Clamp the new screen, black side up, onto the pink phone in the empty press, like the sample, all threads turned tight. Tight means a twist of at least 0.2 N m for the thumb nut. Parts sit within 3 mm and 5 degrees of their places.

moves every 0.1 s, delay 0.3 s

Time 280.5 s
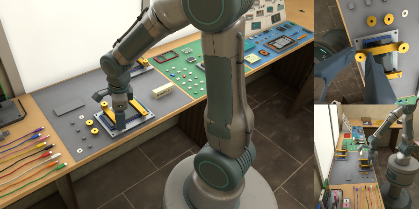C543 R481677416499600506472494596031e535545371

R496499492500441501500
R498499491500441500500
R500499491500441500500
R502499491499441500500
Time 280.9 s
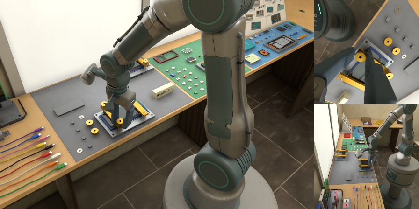C543 R479677414495600502408494538031e535545371

R504499492499442500500
R506499493499442501500
R507499494499441501500
R508499495500441500500
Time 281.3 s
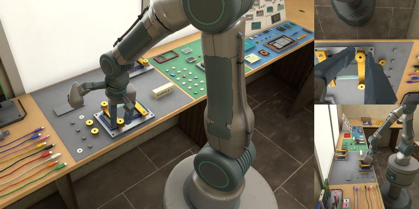C543 R479677410496600497412495453031e535545371

R508499497500441500500
R509499499500441500500
R509499501500441500500
R509499502500442499500
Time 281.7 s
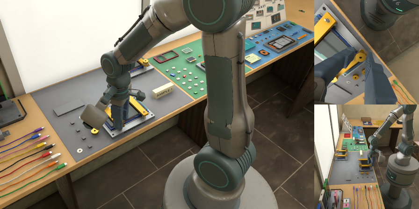C543 R482678408499600494481494402031e535545371

R508499504500442499500
R506499506500441500500
R505499507500441500500
R503499507501442500500
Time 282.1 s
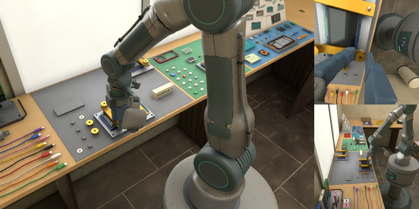C543 R486677409505600495564493423031e535545371

R501499507501443500500
R499498506500448500500
R498499505500458500484
R498499502501476500500
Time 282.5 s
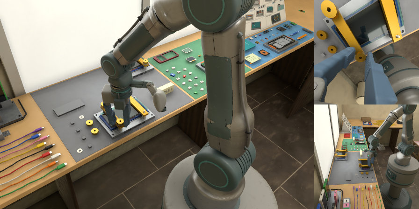C543 R487678412507600499599493490031e535545371

R500499500501492500500
hold
hold
hold
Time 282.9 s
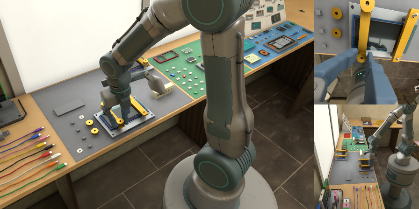C543 R485678414506600503587493550024e535545371

R503498498500517500500
R504498496500534500500
R504498494500546500500
R503498493499553500500
R501498492499556500500
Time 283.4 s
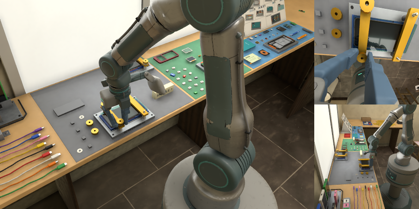C543 R485678414506600503591493542023e535545371

R500498492499557500500
R498498492500557500490
R497498493500557500500
R495498494499557500500
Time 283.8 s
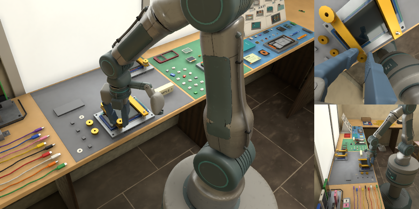C543 R486678411506600498595493470023e535545371

R494498495499556501500
R493498496500556501500
R493498498500557501500
R493498500500557501500
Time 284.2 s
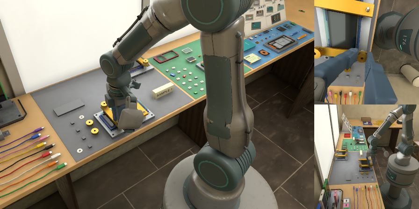C543 R484678409504600495541494409023e535545371

R493498501500557501500
R493498503500557501500
R494498504500557501500
R495498505500557501500
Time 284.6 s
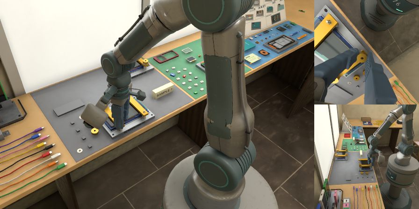C543 R482678409499600494460494409023e535545371

R496498506500556500500
R497498506501550500500
R498498506501542501500
R499498503501526501500
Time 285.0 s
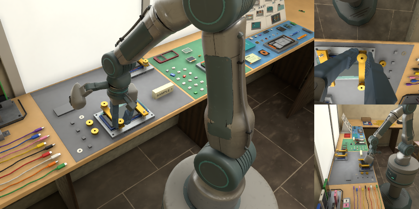C543 R480678410495600497409494459023e535545371

R499498500501511501500
hold
hold
hold
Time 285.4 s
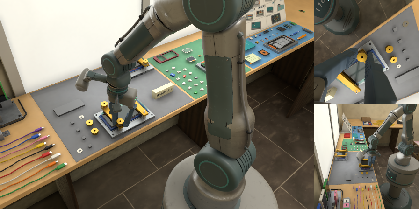C543 R480678413495600501403495523025e535545371

R498498499500502501510
R498498499500502501508
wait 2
R501499499
hold
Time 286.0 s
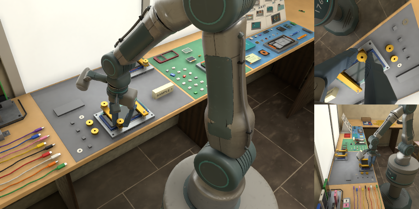C543 R480678413495600502403495525024e535545371

hold
hold
R500498500
R499496500
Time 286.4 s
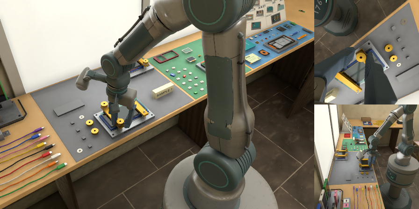C543 R479677413494600502404494526032e535545371

R499490500
R500486499
R500488499500498500500
R498493497500494500494
R494497493500483500500
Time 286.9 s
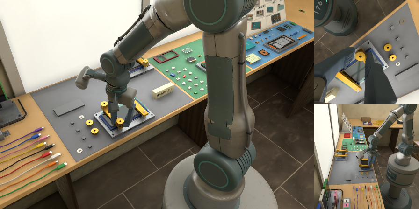C543 R479676413494600502404494527032e536545370

R490498489500471500500
R487499487499464500500
R486499487499462500500
R486499486500462500500
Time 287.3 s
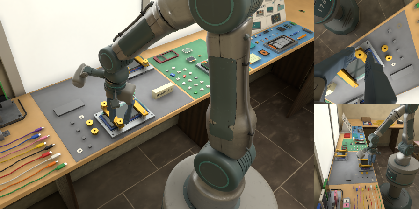C543 R477673412494600501401494515028e537544368

R487499486500462500500
R487499486500462500500
R487499487499462500500
R487499486499462501500
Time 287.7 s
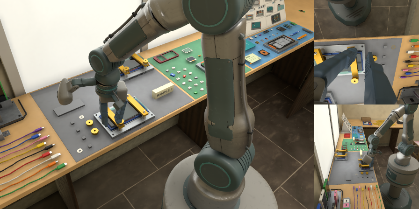C543 R472673406495600498409495460026e534545369

R487499487499462501500
R487499487500462500500
R487499487500462500500
R487499487500462500500
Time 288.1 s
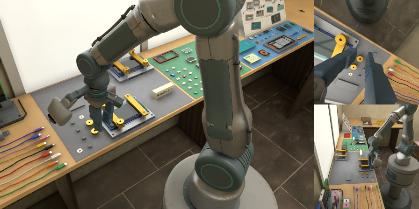C543 R466673400498600495445494416026e531546368

R487501487500462500500
R486511487499462500500
R487522487499462500500
R488527488500466501500
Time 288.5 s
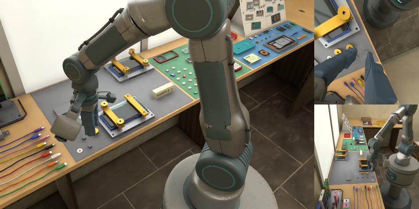C543 R460673394501600495500495400026e526547368

R491523490500472501500
R495514494500481501500
R497506497500490501500
hold
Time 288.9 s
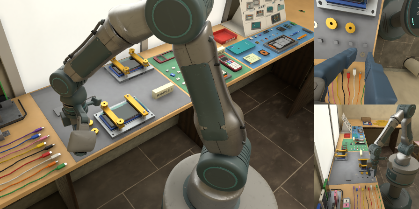C543 R454681389504600495553494415026e517550368

hold
R501498500500500500500
R501499500
hold
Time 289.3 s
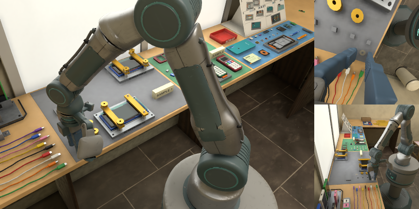C543 R453685387504600496568494427026e513552368

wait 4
R501498501
hold
R501499500
hold
hold
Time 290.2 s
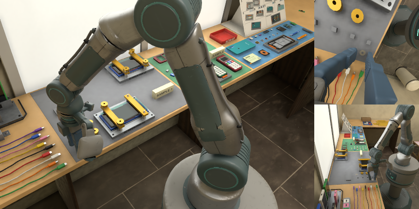C543 R453685387504600496568494427026e513552368

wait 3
R501501501500500500483
R502503501
R502505501
R501505500
R500504500
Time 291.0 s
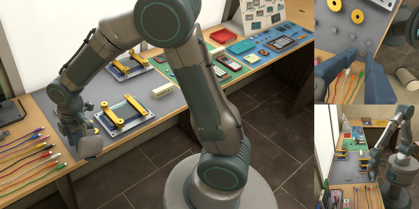C543 R453686387504600496568494427026e513552369

R501503500
R501503500
R501502500
R499500502
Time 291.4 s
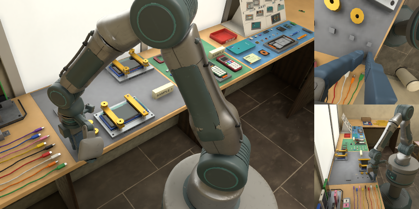C543 R453688388504600496568494427009e511553369

R496500505
R493500509
R490500512
R489500514
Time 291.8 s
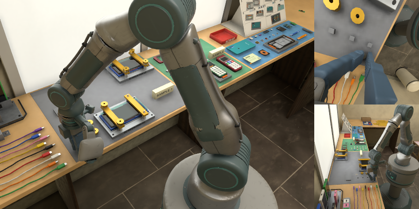C543 R452689388505600496568494427009e510554370

R489500514
R491500513
R492500511
R495500507
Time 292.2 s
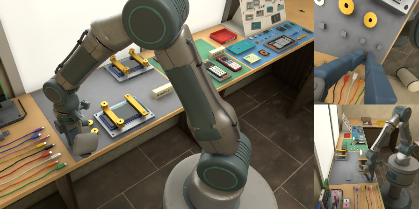C543 R448689392505600496568494427009e507556372

R498499504
hold
hold
R502498498
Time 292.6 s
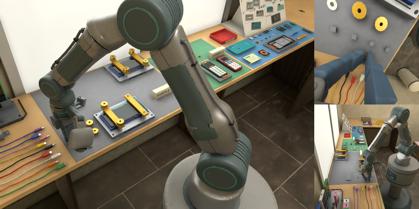C543 R444689397505600496568494427009e505558374

R502497497
R502496498
hold
hold
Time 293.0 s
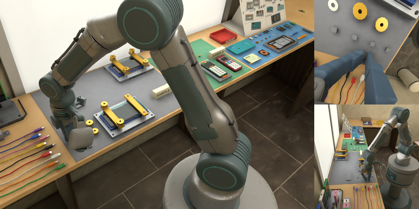C543 R444689397504600496568494427009e505558374

hold
R500493500500498500500
R501489500500495500517
R501491501500483500500
R502496503500471500500
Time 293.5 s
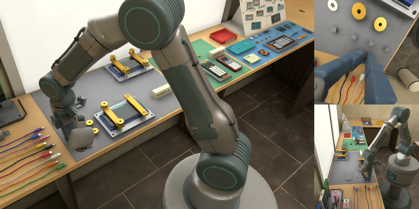C543 R445688396504600496568494427009e506557374

R502499504500464500500
R502499504500461500500
R502499503500460500500
R502499503500460500500
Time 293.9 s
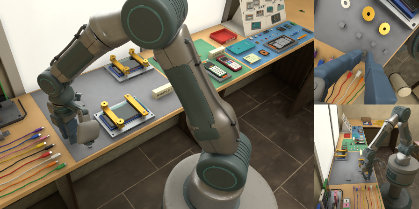C543 R445685397505600497584494446023e507556373

R502499503500460500500
R502499504500461501500
R501499503500464501500
R501498503500469500500
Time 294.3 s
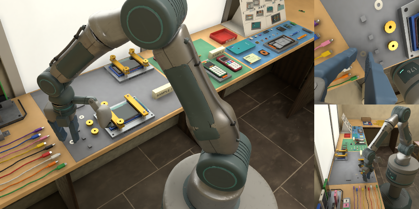C543 R445685398506600499600494495026e507556373

R501498502501479500500
R501499501501490500500
R501499500500496500500
R501499500500499500500
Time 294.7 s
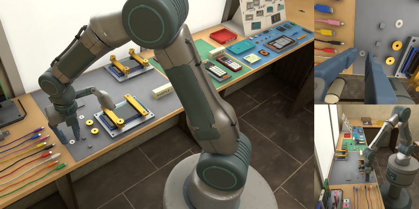C543 R445685400505600502584494554026e507556373

hold
hold
hold
hold
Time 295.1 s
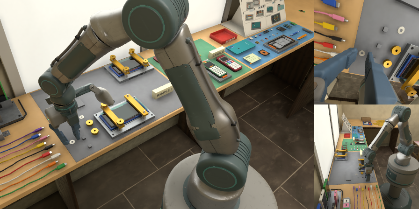C543 R445685400505600503578494562026e507556373

hold
R499501499500500500483
R498503499
R499504499
R500504499
R501504499
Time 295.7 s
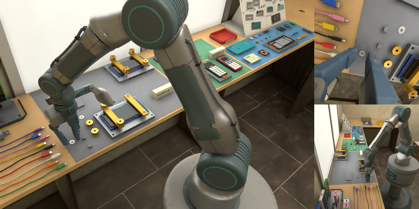C543 R445686400505600503578494562026e507556373

R501504500
R501503500
hold
R499500498
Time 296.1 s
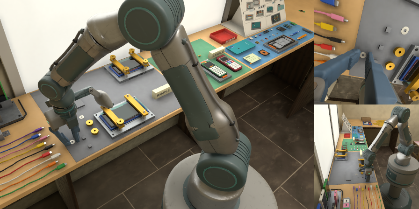C543 R445688400505600503578494562018e506557373

R496500496
R491500493
R488500491
R489500491
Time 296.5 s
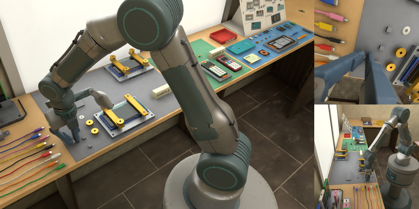C543 R444689400505600503578494562008e505558373

R491500492
R494500494
R497500497
hold
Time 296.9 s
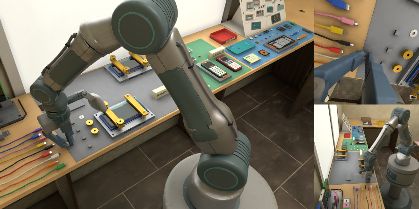C543 R440689396505600504578493562008e502559372

hold
R502498500
R503497501
hold
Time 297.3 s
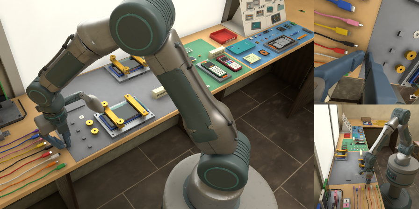C543 R438689395505600504578494562008e501559371

hold
R501498500
hold
R501497500
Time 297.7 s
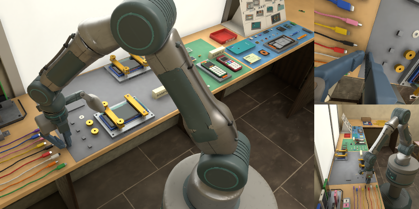C543 R439689395505600503578494562008e502559371

R501493500
R501488500500501501518
R501489500500504500500
R501495500500509499500
R500499499500520499500
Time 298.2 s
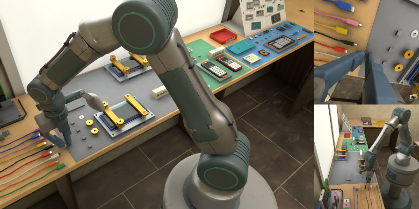C543 R439687395505600503578494562008e503558371

R500499499501530498500
R500499498501536498500
R500499498500537498500
R500498498500537498500
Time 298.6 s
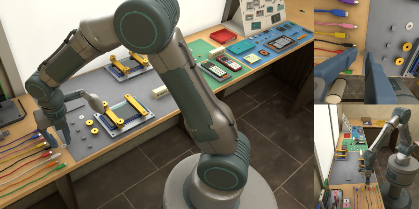C543 R439685395506600503587493548026e504558371

R500498498500537497500
R500499498499538498500
R499499499499538498500
R500499498498537498500
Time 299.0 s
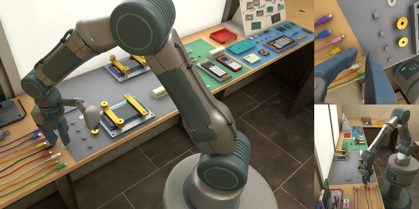C543 R438685395510599500599490496026e502559372

R499499497498537498500
R499499498498537499500
R498498498498537499500
R498498498498537499500
